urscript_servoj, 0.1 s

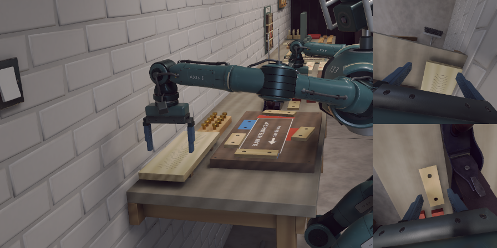R joints 88 105 -80 100 -88 93 -96, 299 -578 68, 8 0 -100, 100 2 8, 60. L joints 115 49 -113 64 107 -93 -78, 546 407 126, 0 -1 -100, 100 0 0, 110. Torso joints 253. Base. Camera 114 1540 523, 31 -91 -27, -95 -30 -6
servoj([1.5334, 1.8349, -1.3956, 1.7488, -1.5286, 1.6269, -1.6763]) # right
rq_move(116) # right
servoj([2.0030, 0.8602, -1.9799, 1.1180, 1.8624, -1.6281, -1.3611]) # left
rq_move(0) # left
set_torso([0.253])
set_base([0.000, 0.000, 0.0000])

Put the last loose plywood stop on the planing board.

servoj([1.4936, 1.8540, -1.4620, 1.7690, -1.5346, 1.5217, -1.6800]) # right
set_base([0.000, 0.000, -0.0001])
